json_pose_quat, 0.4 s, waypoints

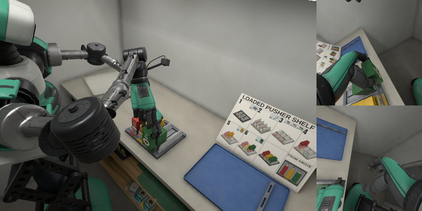R 404 -219 333, 5 16 -99, -5 -99 -16, 51, tips 15 14 124, 24 80 126, 6 80 125, -10 40 66, -22 39 60. L 448 -137 160, -15 -11 -98, -37 93 -5, 50, tips 15 -15 124, 24 -80 125, 7 -80 125, -10 -43 56, -22 -42 51. Base. Camera 218 -692 772, 35 72 -60, 92 -39 6
{"right": {"position": [0.404, -0.219, 0.333], "rotation": [0.080, -0.996, 0.029, -0.022], "gripper": 0.051, "thumb": [0.015, 0.014, 0.124], "index": [0.024, 0.080, 0.126], "middle": [0.006, 0.080, 0.125], "ring": [-0.010, 0.040, 0.066], "little": [-0.022, 0.039, 0.060]}, "left": {"position": [0.448, -0.137, 0.160], "rotation": [0.082, 0.186, -0.978, 0.039], "gripper": 0.050, "thumb": [0.015, -0.015, 0.124], "index": [0.024, -0.080, 0.125], "middle": [0.007, -0.080, 0.125], "ring": [-0.010, -0.043, 0.056], "little": [-0.022, -0.042, 0.051]}, "base": [0.000, 0.000, 0.000]}

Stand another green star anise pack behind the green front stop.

{"right": {"thumb": [0.015, 0.013, 0.124], "little": [-0.021, 0.039, 0.059]}, "left": {"position": [0.465, -0.125, 0.157], "rotation": [0.082, 0.188, -0.979, 0.011], "gripper": 0.035, "thumb": [0.020, -0.057, 0.110], "index": [0.022, -0.057, 0.120], "middle": [0.006, -0.058, 0.119], "ring": [-0.010, -0.042, 0.056]}}
